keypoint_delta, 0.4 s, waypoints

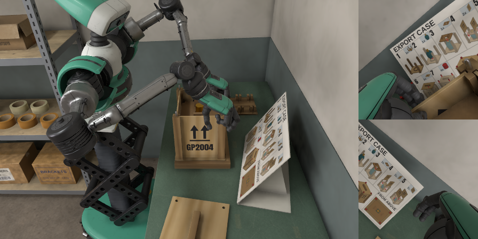R 92 531 725, -1 100 0, 100 0 -8, 43, tips 15 18 124, 24 76 125, 6 76 126, -10 41 66, -21 40 59. L 137 661 1066, 8 100 -1, -99 8 8, 1, tips 15 -37 124, 24 -54 126, 6 -54 125, -10 -43 56, -22 -42 51. Base. Camera 899, -3 57 82, 100 6 0

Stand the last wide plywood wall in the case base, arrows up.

R477573472493499503506499497t500497500i500504500m500504500r500500499l500500500 L500482501494501501504501500t500503500i500497500m500497500r500501500l500500500 B500500500
